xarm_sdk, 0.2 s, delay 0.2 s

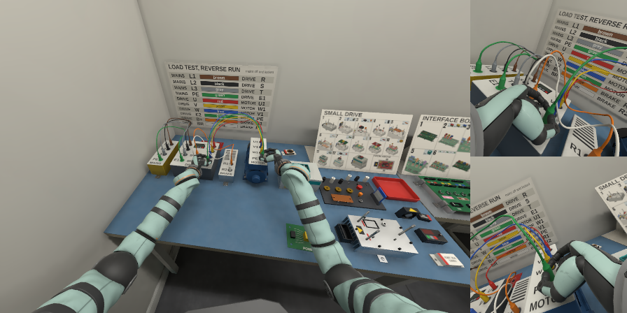R 630 -187 164, 61 72 -34, 76 -64 1, 2, tips 14 28 90, 16 48 91, 6 38 53. L 688 38 108, 57 -74 -37, -79 -61 0, 1, tips 15 -30 90, 16 -49 91, 5 -38 52. Base. Head -7 36. Camera 133 -11 602, 74 -10 -66, -12 -99 1
right.set_servo_cartesian([629.8, -186.8, 164.2, 178.0, -70.0, 51.7])
right.set_gripper_position(23)
right.move_thumb(14.4, 28.1, 89.8)
right.move_index(15.5, 47.8, 90.6)
right.move_middle(5.7, 37.9, 52.9)
left.set_servo_cartesian([687.5, 37.8, 108.4, 179.5, -68.5, -52.0])
left.set_gripper_position(11)
left.move_thumb(14.7, -29.6, 89.6)
left.move_index(15.9, -48.7, 91.0)
left.move_middle(5.5, -37.7, 52.5)
base.move(0.0, 0.0, 0.0)
head.move(-6.9, 35.5)

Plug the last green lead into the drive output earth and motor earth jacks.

right.set_servo_cartesian([629.6, -186.7, 163.6, 178.1, -69.9, 51.6])
right.set_gripper_position(0)
right.move_thumb(16.4, 42.0, 83.0)
right.move_index(18.4, 33.8, 81.7)
right.move_middle(5.7, 37.9, 51.9)
left.set_servo_cartesian([687.3, 37.9, 107.0, 179.4, -68.5, -51.9])
left.set_gripper_position(0)
left.move_thumb(18.1, -47.1, 80.0)
left.move_index(19.7, -32.6, 78.9)
left.move_middle(5.5, -37.2, 53.1)
